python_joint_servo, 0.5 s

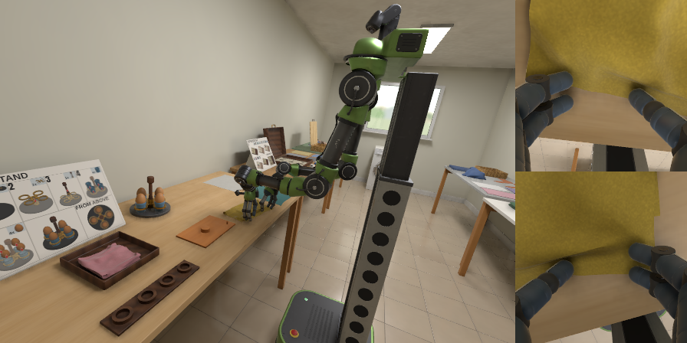R joints -26 -4 95 27 -61 122, 446 -15 838, 13 -6 -99, -28 -96 2, 49, tips 0 -34 145, 12 32 147, -12 33 146. L joints -3 6 83 39 -93 97, 470 132 838, -14 2 -99, 1 -100 -2, 50, tips 0 34 146, 12 -33 146, -12 -33 147. Torso joints 728. Base. Camera 26 1184 1381, 37 -89 -26, -91 -41 11
right.servo_j([-0.446, -0.077, 1.663, 0.469, -1.067, 2.123])
right.gripper.move(0.049)
right.move_thumb(0.000, -0.034, 0.145)
right.move_index(0.012, 0.032, 0.147)
right.move_middle(-0.012, 0.033, 0.146)
left.servo_j([-0.051, 0.109, 1.453, 0.688, -1.631, 1.701])
left.gripper.move(0.050)
left.move_thumb(0.000, 0.034, 0.146)
left.move_index(0.012, -0.033, 0.146)
left.move_middle(-0.012, -0.033, 0.147)
torso.move(0.728)
base.move(0.000, 0.000, 0.000)

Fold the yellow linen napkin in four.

right.servo_j([-0.429, -0.061, 1.639, 0.499, -1.085, 2.065])
right.gripper.move(0.052)
right.move_thumb(0.000, -0.037, 0.146)
right.move_index(0.012, 0.033, 0.147)
right.move_middle(-0.012, 0.033, 0.147)
left.servo_j([-0.052, 0.116, 1.436, 0.686, -1.617, 1.711])
left.move_thumb(0.000, 0.033, 0.146)
left.move_index(0.012, -0.034, 0.146)
left.move_middle(-0.012, -0.032, 0.147)
